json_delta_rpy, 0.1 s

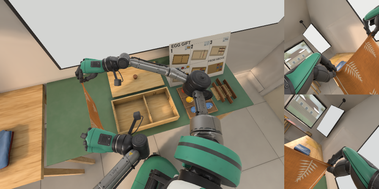R 625 -306 332, 53 33 -78, 66 42 62, 0, tips 14 36 125, 24 47 125, 9 50 127, -10 43 56, -22 42 51. L 443 -106 333, 59 16 -79, -76 -23 -61, 0, tips 14 -38 125, 24 -48 125, 7 -50 127, -10 -43 56, -22 -42 51. Base. Camera 217 -86 909, 19 -42 -89, -90 -43 1

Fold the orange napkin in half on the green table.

{}
